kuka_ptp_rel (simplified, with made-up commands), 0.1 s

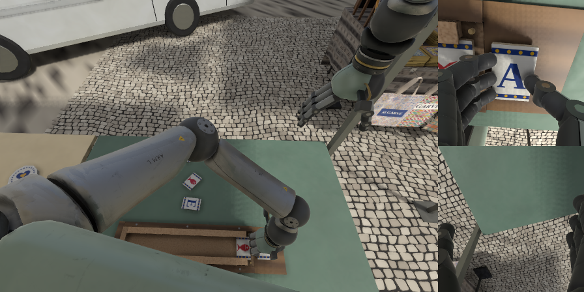R joints 132 28 -123 101 -72 33 68, 532 -176 453, 0 0 -100, 0 100 0, 126, tips 0 -75 145, 23 74 147, 0 74 147, -23 74 147. L joints 69 -13 -120 87 -65 -19 -67, 293 -106 38, -1 1 -100, 21 -98 -2, 30, tips 0 24 144, 23 -24 146, 0 -24 146, -23 -24 146. Torso joints 910. Base. Head 14 53. Camera 128 16 809, 58 15 -80, 24 -97 0

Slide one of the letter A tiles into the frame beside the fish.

L: PTP_REL {A1 -0.23, A2 0.37, A3 -0.34, A4 0.22, A5 0.36, A6 -0.33, A7 -0.16}
L: GRIP(15.3)
